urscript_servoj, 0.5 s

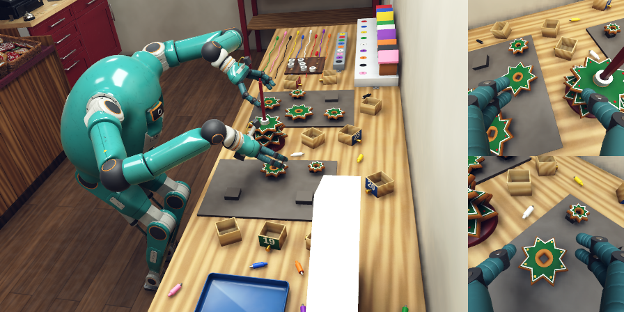R joints 74 79 -27 94 -86 58 -110, 659 -281 73, 56 48 -67, 71 -69 11, 79, tips 0 -49 145, 12 47 146, -12 48 146. L joints 117 47 -60 114 -128 96 -22, 584 7 142, 74 -10 -66, -26 -95 -15, 95, tips 0 57 146, 12 -55 147, -12 -55 147. Torso joints 349. Base. Camera 920 -1399 866, -27 79 -56, 96 23 -14
servoj([1.2859, 1.3859, -0.4793, 1.6400, -1.5036, 1.0043, -1.9201]) # right
rq_move(94) # right
set_thumb([0.000, -0.049, 0.145]) # right
set_index([0.012, 0.047, 0.146]) # right
set_middle([-0.012, 0.048, 0.146]) # right
servoj([2.0462, 0.8156, -1.0552, 1.9864, -2.2417, 1.6694, -0.3906]) # left
rq_move(63) # left
set_thumb([0.000, 0.057, 0.146]) # left
set_index([0.012, -0.055, 0.147]) # left
set_middle([-0.012, -0.055, 0.147]) # left
set_torso([0.349])
set_base([0.000, 0.000, 0.0000])

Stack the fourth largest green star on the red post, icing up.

servoj([1.2868, 1.3860, -0.4798, 1.6407, -1.5043, 1.0048, -1.9190]) # right
rq_move(95) # right
set_index([0.012, 0.048, 0.146]) # right
set_middle([-0.012, 0.048, 0.147]) # right
servoj([1.9843, 0.7613, -1.1160, 1.7087, -2.3440, 1.6281, -0.3083]) # left
rq_move(62) # left
set_index([0.012, -0.056, 0.147]) # left
